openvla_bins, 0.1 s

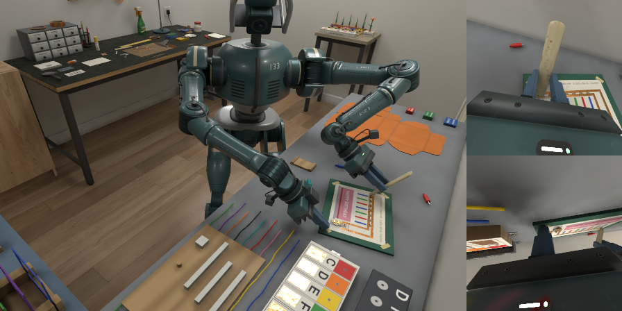R 244 185 819, 69 68 25, 25 -55 80, 0. L 445 85 903, 68 72 -9, -57 46 -68, 23. Base. Camera 635, 3 -82 -57

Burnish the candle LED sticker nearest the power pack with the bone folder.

128 128 128 128 128 128 0 127 129 126 128 127 127 0 128 128 128
